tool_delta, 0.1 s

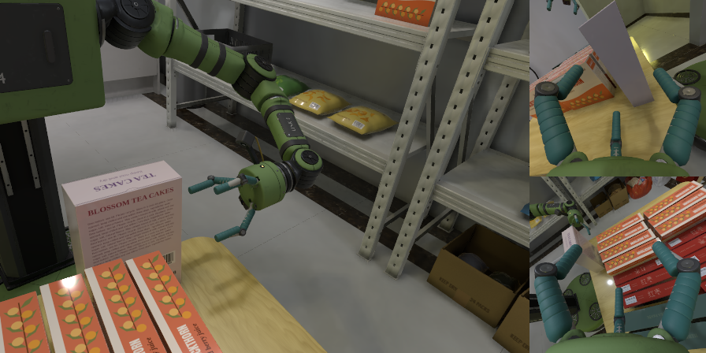R -268 200 185, 79 47 38, 51 -16 -85, 102. L -55 388 539, -78 7 -62, -62 1 78, 102. Camera 1054, 6 51 86, 99 -12 0

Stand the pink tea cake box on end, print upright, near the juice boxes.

R500500500 L506500492500500500500
